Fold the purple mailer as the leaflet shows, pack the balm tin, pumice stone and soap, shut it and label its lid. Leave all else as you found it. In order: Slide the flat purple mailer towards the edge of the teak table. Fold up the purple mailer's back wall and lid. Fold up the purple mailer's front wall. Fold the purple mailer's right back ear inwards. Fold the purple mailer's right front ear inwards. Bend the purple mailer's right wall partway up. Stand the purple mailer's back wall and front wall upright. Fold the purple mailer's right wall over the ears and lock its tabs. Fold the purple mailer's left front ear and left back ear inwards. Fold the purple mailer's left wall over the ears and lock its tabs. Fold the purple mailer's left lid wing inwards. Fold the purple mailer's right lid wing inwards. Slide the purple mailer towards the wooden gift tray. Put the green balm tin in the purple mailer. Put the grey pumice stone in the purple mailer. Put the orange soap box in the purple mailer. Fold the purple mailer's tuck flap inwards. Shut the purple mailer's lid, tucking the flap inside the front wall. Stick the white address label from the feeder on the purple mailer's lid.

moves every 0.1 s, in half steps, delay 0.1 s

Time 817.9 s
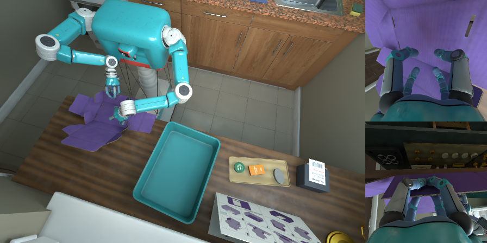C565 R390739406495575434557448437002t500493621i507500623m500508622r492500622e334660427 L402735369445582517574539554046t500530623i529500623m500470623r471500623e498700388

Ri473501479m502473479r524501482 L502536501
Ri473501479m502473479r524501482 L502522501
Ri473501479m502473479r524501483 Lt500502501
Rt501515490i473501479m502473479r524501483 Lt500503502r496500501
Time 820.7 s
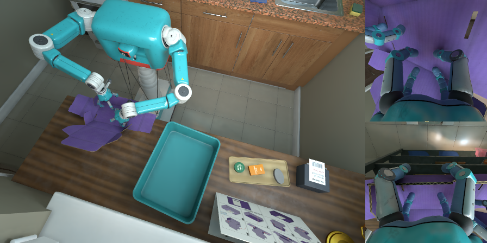C565 R386741397502600500550499413081t500453623i547500623m500547623r454500623e325662429 L402740368444582516574540554045t500528622i529500623m500470623r472500623e498703389

R499510493e501506498 Lr482500503e504506502
R498510492e496510500
R497510494t500502500e499512497
R498514495e501508498 L503520504503500499500r482500503
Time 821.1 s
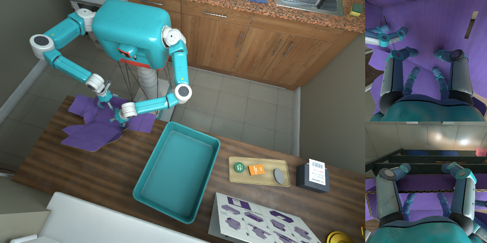C565 R386743396502600500550499413081t500453624i547500623m500547623r453500623e326663429 L402740368444582516574540554045t500528622i529500623m500470623r471500623e498702389

R498516495
R499518497t500501499 Lr481500503
hold
R498512499501500498500
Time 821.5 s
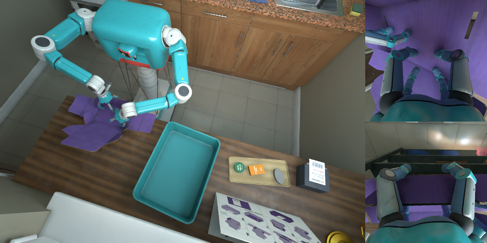C565 R386744395501600499550499413079t500454624i547500623m500547623r454500623e326663428 L402740368444581516574540554045t500529622i529500623m500470623r471500623e498702389

Ri499500500
Rt500499500 Lt500516503r481500503
L503516504
R498514499504500502500 L503492504r480500503
R498514499504500505500r500500501 L506464501t500515503r481500503
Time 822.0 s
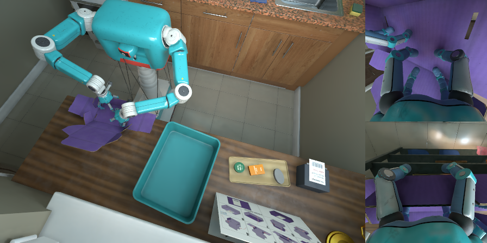C565 R386744395501600499550498413080t500454623i547500623m500547623r453500622e326663428 L402739369444581516574540554048t500531623i529500623m500470623r469500624e498702389

L522434494t500509502
R497514501504500502500r500500502 L536414488502500501500t500492499r504500499
L547422480510496503500t500487498r514500498
L551440469520492504500t500488497r516500497
